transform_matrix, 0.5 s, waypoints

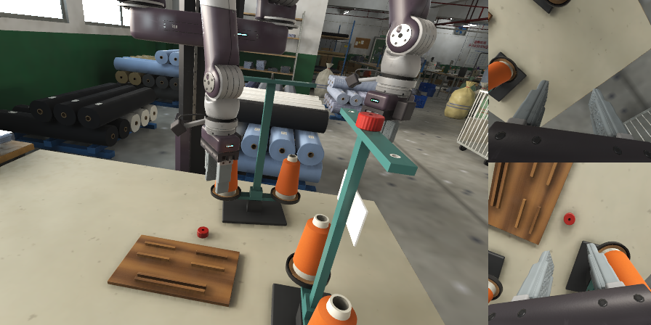R 392 24 154, -1 0 -100, -92 -38 1, 50. L 435 356 270, 0 -1 -100, -40 92 -1, 60. Base. Camera 939 -12 460, -90 16 -42, 12 99 10
right matrix: 0.381 -0.925 -0.011 0.392 -0.925 -0.381 -0.002 0.024 -0.002 0.011 -1.000 0.154; gripper: 0.050
left matrix: -0.916 -0.402 0.000 0.435 -0.402 0.916 -0.007 0.356 0.003 -0.007 -1.000 0.270; gripper: 0.060
base: 0.000 0.000 0.000

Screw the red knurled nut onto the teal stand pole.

right matrix: 0.485 -0.874 0.002 0.395 -0.874 -0.485 0.003 -0.001 -0.002 -0.003 -1.000 0.033
left matrix: -0.916 -0.402 0.000 0.435 -0.402 0.916 -0.008 0.356 0.003 -0.008 -1.000 0.269
